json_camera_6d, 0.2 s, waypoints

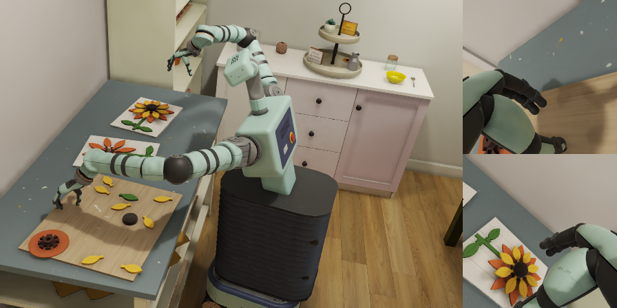R -220 -353 2051, -10 83 56, -94 -26 23, 81, tips 13 -10 103, 18 89 104, 3 90 105. L -558 173 1657, -11 82 56, 93 -12 35, 41, tips 13 -13 104, 17 -66 105, 3 -67 105. Base. Camera 1173, 10 -82 -56
{"right": {"position": [-0.220, -0.353, 2.051], "rotation": [-0.336, 0.499, -0.799, -0.937, -0.264, 0.229], "gripper": 0.081, "thumb": [0.013, -0.010, 0.103], "index": [0.018, 0.089, 0.104], "middle": [0.003, 0.090, 0.105]}, "left": {"position": [-0.558, 0.173, 1.657], "rotation": [-0.355, -0.556, 0.752, 0.929, -0.117, 0.352], "gripper": 0.041, "thumb": [0.013, -0.013, 0.104], "index": [0.017, -0.066, 0.105], "middle": [0.003, -0.067, 0.105]}, "base": [0.000, 0.000, 0.000]}

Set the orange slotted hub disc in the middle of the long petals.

{"right": {"position": [-0.220, -0.353, 2.051], "rotation": [-0.336, 0.500, -0.798, -0.937, -0.263, 0.229], "gripper": 0.081, "thumb": [0.013, -0.010, 0.103], "index": [0.018, 0.089, 0.104], "middle": [0.003, 0.090, 0.105]}, "left": {"position": [-0.569, 0.201, 1.614], "rotation": [-0.442, -0.542, 0.715, 0.890, -0.161, 0.428], "gripper": 0.042, "thumb": [0.013, -0.012, 0.104], "index": [0.017, -0.067, 0.105], "middle": [0.003, -0.067, 0.105]}, "base": [0.000, 0.000, 0.001]}
